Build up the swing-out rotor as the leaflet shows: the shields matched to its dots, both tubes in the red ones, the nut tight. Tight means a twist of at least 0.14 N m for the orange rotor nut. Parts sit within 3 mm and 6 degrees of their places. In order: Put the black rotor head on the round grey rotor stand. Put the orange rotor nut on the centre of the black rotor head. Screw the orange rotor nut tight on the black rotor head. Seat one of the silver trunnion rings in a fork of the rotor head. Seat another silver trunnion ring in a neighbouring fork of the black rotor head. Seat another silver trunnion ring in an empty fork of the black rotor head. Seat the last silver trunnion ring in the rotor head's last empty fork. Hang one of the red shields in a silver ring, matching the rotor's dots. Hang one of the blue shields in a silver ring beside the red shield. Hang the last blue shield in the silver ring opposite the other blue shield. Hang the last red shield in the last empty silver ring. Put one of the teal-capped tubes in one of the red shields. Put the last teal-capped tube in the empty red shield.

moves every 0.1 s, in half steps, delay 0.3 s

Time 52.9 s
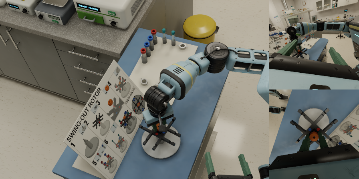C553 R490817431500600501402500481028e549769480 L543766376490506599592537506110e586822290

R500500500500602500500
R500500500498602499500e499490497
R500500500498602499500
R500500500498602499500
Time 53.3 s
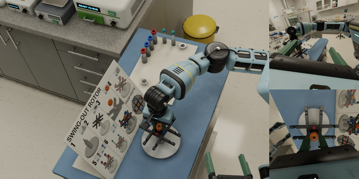C553 R490817431500600501416499554028e549769480 L543766376490506599592537507110e586822290

R500500500498602499500
R500500500498602499500
R500500500498602499500
R500500500498602499500
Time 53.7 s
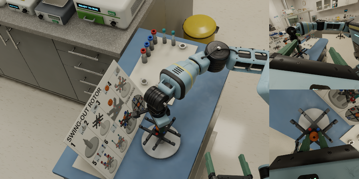C553 R491817431500600501477499597028e550767480 L543766376490506599592537507110e586822290

R499500502500600500500
R499500502500602500500
R499500502500602500500
R499500502500600500500
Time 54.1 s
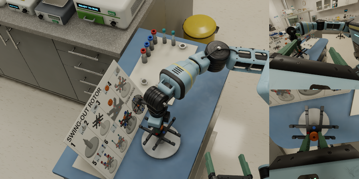C553 R491817431501600501551499586028e550766480 L543766376490506599592538507110e586822290

R499500502500592500500
R499500502500584500500
R499500502500570500500e501490498
R499500502500554500500
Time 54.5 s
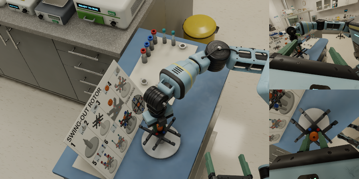C553 R490817431501600500596499528028e550766480 L543766376490506599592537507110e586822290

R499500502500540500500
R500500500500528500500
hold
R500500500500506500500
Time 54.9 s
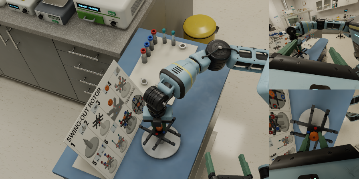C553 R490817431501600500598499482029e550764480 L543766376490506599592538506110e586822290

hold
hold
R500500500500502500517
hold
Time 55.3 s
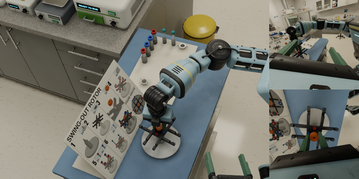C553 R490817431501600500596499474029e550764480 L543766376490506599592537506110e586822290

hold
hold
R500498500
R500484500
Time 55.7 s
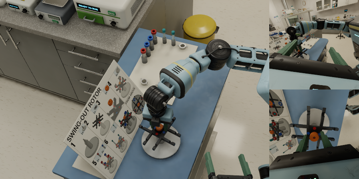C553 R490817431501600500596499473046e550764480 L543766376490506599592537507110e586822290

R502468507500496500500
R509456533501488503503
R516458564503478503500
R522478588506470502500
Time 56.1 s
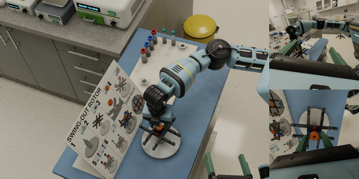C553 R490814432501600500596499474046e551763480 L543766376490506599592537507110e586822290

R526502600507466503500
R525514604507464505500
R525516604505464504500
R527516604506464502500
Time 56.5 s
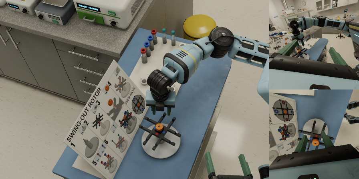C553 R494808446498600503600502491049e554759491 L543766376490506599592538506110e586822290

R527514604507464503500
R525514602507466503500e551510573
R525516604507464503500e553508567
R524516601507464505500
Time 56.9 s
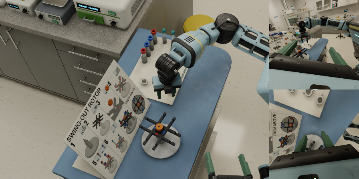C553 R501812472493600507597505522049e565762516 L543766376490506599592537507110e586822290

R525516604507464505500
R525514604507464505500
R525514602507464503500
R525514602507466503500
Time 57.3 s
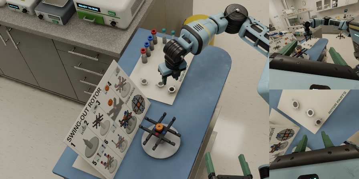C553 R506815495488599509588506548049e578766531 L543766376490506599592537507110e586822290

R524514601507466505500
R525514602507464505500
R525514602507462503500
R525516604507464503500
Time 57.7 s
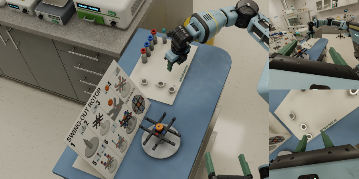C553 R511818515483598510574506567049e589770539 L543766376490506599592537507110e586822290

R525516604507464505500
R525514602507464505500
R526514600507464503500
R523522597507464503500
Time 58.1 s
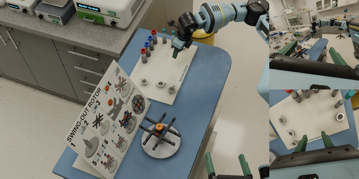C553 R516821537478597509553504585049e602775547 L543766376490506599592537507110e586822290

R522528590505468504500
R516540564503478503500
R507548537504486501500
R502542516
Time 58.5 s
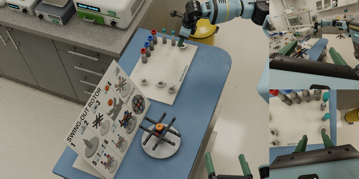C553 R522826559473596507528501596049e612778550 L543766376490506599592537507110e586822290

R500528504
R500514500
hold
R501500498
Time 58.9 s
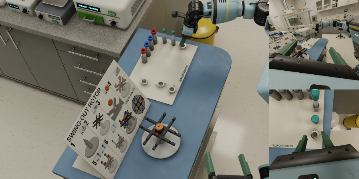C553 R523835566472596506519500598049e615780550 L543766376490506599592537507110e586822290

hold
hold
hold
R500506500499504502500
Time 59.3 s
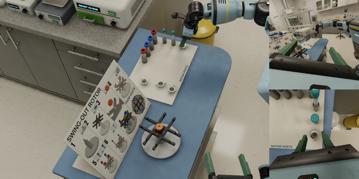C553 R523836566472596506519500598049e615781550 L543766376490506599592537507110e586822290

R501514498499510502500
R501528498500510500500
R498536499500506500500
R500534500
R500526500500502500500
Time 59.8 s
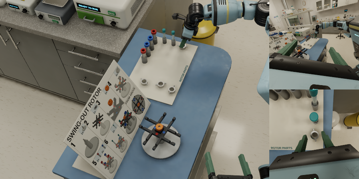C553 R524838566471596507524500597049e616781551 L543766376490506599592537507110e586822290

R500512500
R500504500
hold
R500500500500500500478
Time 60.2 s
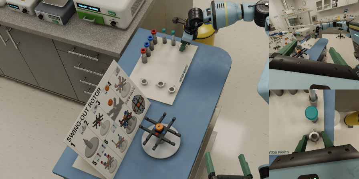C553 R523844566472596508526500597049e615782550 L543766376490506599592537506110e586822290

hold
hold
hold
hold
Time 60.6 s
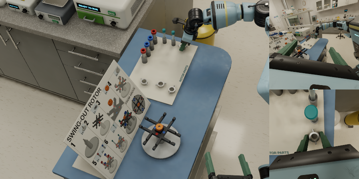C553 R524845566472596508526500597033e615782550 L543766376490506599592537507110e586822290

R500500500500500500492
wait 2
R498484493
R496470483
R491466451500504500500
R484468419500506500500
R479470402500508500500
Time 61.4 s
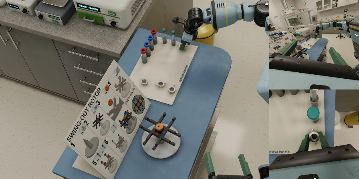C553 R523841564472596508526500597033e615781550 L543766376490506599592537506110e586822290

R478472400500508500500
R479474398500508500500
R480474396498508499500
R479474398498508499500e450482485
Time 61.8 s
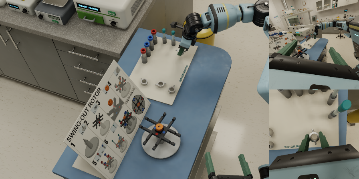C553 R519835545472595510531500595033e611780550 L543766376490506599592537506110e586822290

R477472397500508500500
R477472397500508500500
R479474398498508499500
R479474398498508499500
